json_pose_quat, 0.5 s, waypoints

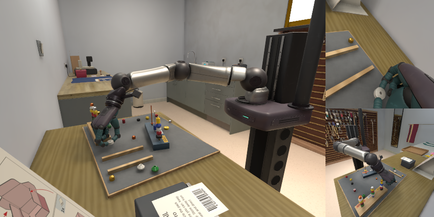R 732 77 30, -7 8 -99, 77 64 0, 9, tips 18 29 106, 18 63 108, 6 44 68, -10 40 61, -21 40 54. Base. Camera 704 667 334, -27 -92 -30, -96 29 -2
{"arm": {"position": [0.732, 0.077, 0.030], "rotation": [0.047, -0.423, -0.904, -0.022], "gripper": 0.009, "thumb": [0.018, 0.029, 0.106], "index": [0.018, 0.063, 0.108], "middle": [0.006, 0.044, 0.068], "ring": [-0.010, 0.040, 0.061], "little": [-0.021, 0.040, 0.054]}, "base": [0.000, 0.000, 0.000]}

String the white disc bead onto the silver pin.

{"arm": {"position": [0.648, 0.050, 0.104], "rotation": [0.045, -0.569, -0.821, -0.031], "gripper": 0.000, "thumb": [0.017, 0.031, 0.105], "index": [0.019, 0.058, 0.106], "middle": [0.006, 0.045, 0.065], "ring": [-0.010, 0.042, 0.058], "little": [-0.021, 0.041, 0.052]}}
